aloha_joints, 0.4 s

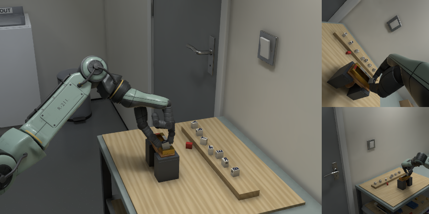R joints -29 0 118 -44 -84 23, 554 83 124, 16 -39 -91, 96 -14 23, 5, tips 20 40 148, 21 74 150, 8 54 76, -14 51 67. Torso joints 694. Base. Camera 151 -805 676, 37 83 -42, 91 -40 1
[-0.501, 0.004, 2.061, -0.762, -1.467, 0.396, 0.04, 0.020, 0.040, 0.148, 0.021, 0.074, 0.150, 0.008, 0.054, 0.076, -0.014, 0.051, 0.067, 0.694, 0.000, 0.000, 0.000]

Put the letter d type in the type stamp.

[-0.441, 0.089, 2.024, -0.650, -1.598, 0.273, 0.00, 0.021, 0.049, 0.146, 0.022, 0.065, 0.148, 0.008, 0.054, 0.076, -0.013, 0.050, 0.068, 0.694, 0.000, 0.000, 0.000]
